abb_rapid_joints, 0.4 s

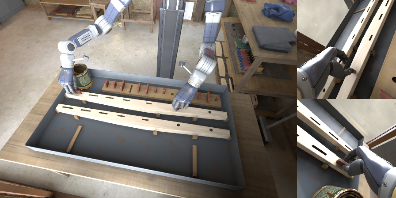R joints 82 44 -68 73 56 -55 -27, 494 -485 79, 4 -1 -100, 100 4 4, 5, tips 15 38 124, 22 59 125, 6 58 124, -10 43 56, -22 41 51. L joints 19 18 -28 93 24 -73 -24, 510 110 100, 3 -1 -100, -82 57 -3, 21, tips 16 -30 124, 24 -66 125, 6 -66 125, -10 -40 63, -21 -39 58. Torso joints 579. Base. Camera 966 38 744, -58 -11 -80, -18 98 -1
T_ROB_R: MoveAbsJ [82.4,43.5,-68.2,72.6,56.1,-55.4,-27.3], vmax, fine, tool0;
T_ROB_R: g_MoveTo 5.5;
T_ROB_R: Set_thumb [15.0,38.0,123.5];
T_ROB_R: Set_index [21.7,58.8,124.6];
T_ROB_R: Set_middle [6.4,58.1,124.3];
T_ROB_R: Set_ring [-9.9,43.3,55.9];
T_ROB_R: Set_little [-21.8,41.4,51.2];
T_ROB_L: MoveAbsJ [19.2,17.8,-28.1,92.9,24.3,-72.8,-24.4], vmax, fine, tool0;
T_ROB_L: g_MoveTo 20.8;
T_ROB_L: Set_thumb [16.3,-30.1,123.5];
T_ROB_L: Set_index [23.9,-65.6,124.8];
T_ROB_L: Set_middle [6.3,-66.2,124.7];
T_ROB_L: Set_ring [-10.0,-40.3,62.6];
T_ROB_L: Set_little [-21.3,-39.2,57.9];
Set_torso [579.4];
Set_base [0.0,0.0,0.0];

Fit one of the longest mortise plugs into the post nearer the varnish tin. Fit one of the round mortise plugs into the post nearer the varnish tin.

T_ROB_R: MoveAbsJ [81.9,43.2,-68.4,71.1,56.1,-55.0,-27.8], vmax, fine, tool0;
T_ROB_R: g_MoveTo 0.0;
T_ROB_R: Set_thumb [19.0,67.8,108.7];
T_ROB_R: Set_index [20.5,44.2,118.7];
T_ROB_R: Set_middle [5.2,43.5,117.1];
T_ROB_R: Set_ring [-10.4,42.8,55.9];
T_ROB_R: Set_little [-21.3,41.0,51.6];
T_ROB_L: MoveAbsJ [19.2,16.9,-28.1,91.5,24.1,-71.0,-25.4], vmax, fine, tool0;
T_ROB_L: g_MoveTo 28.1;
T_ROB_L: Set_thumb [13.8,-22.4,125.1];
T_ROB_L: Set_index [23.9,-66.6,124.8];
T_ROB_L: Set_middle [6.3,-66.7,124.7];
T_ROB_L: Set_ring [-10.0,-40.3,64.9];
T_ROB_L: Set_little [-21.4,-39.4,59.0];
Set_torso [578.1];
Set_base [0.1,0.0,0.0];
